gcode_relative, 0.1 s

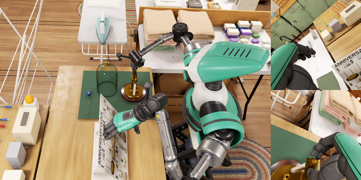R 341 -434 186, -1 0 -100, -26 -97 0, 27, tips 15 26 125, 24 68 125, 7 68 125, -9 40 62, -21 38 58. L 436 240 492, 0 0 -100, -100 0 0, 96, tips 15 12 123, 21 -106 124, 4 -106 125, -13 -107 122, -28 -104 102. Base. Camera 473 801 1336, -8 -67 -73, -100 4 7

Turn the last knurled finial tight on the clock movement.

T1 G91 G1 X0.4 Y0.0 Z0.1 A0.2 B-0.1 C7.0 S26.8
